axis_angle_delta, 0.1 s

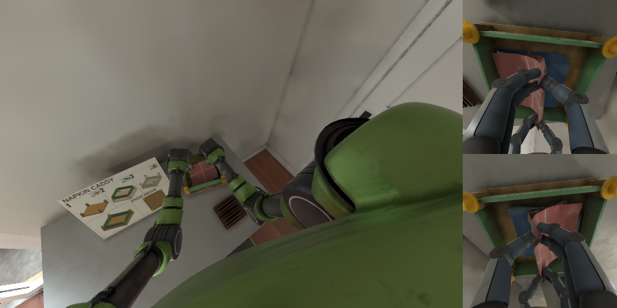R 575 -153 905, -2 6 -100, -98 19 3, 0, tips 0 -9 145, 12 4 146, -12 3 148. L 597 -40 905, -4 -4 -100, 98 -19 -3, 0, tips 0 8 145, 12 -7 146, -12 -5 147. Base. Camera 95 -35 1726, 47 -27 -84, -50 -87 0

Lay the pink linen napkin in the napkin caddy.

right position: 3.4 -0.7 -3.0; rotation: -0.02 -0.98 -0.18 0.3; thumb: 0.0 1.5 -0.7; index: 0.0 -1.1 -0.5; middle: 0.0 -1.6 -0.8
left position: 3.5 -0.7 -3.0; rotation: -0.26 -0.96 0.09 0.4; thumb: 0.0 -1.7 -0.8; index: 0.0 1.2 -0.6; middle: 0.0 1.4 -0.7
base: 0.0 0.0 0.0
